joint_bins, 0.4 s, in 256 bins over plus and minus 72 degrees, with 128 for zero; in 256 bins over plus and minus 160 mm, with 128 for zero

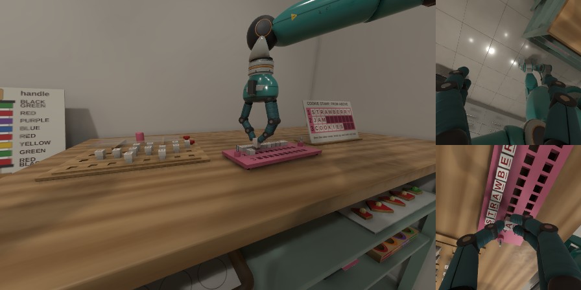R joints 99 118 -79 126 -75 78 29, 354 -416 64, -2 1 -100, -100 -2 2, 11, tips 0 -15 145, 12 11 145, -12 15 147. L joints 44 107 27 124 -48 115 -32, 289 332 258, 0 0 -100, 0 -100 0, 126, tips 0 75 145, 12 -74 147, -12 -74 147. Torso joints 397. Base. Head -46 14. Camera 162 -67 133, 68 -70 -24, -72 -70 0

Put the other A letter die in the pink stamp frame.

127 128 127 129 126 125 130 0 128 128 128 128 128 128 128 128 128 128 128 128 128 128 128 128 255 128 128 128 128 128 128 128 128 128 128 128 128 128 128 128
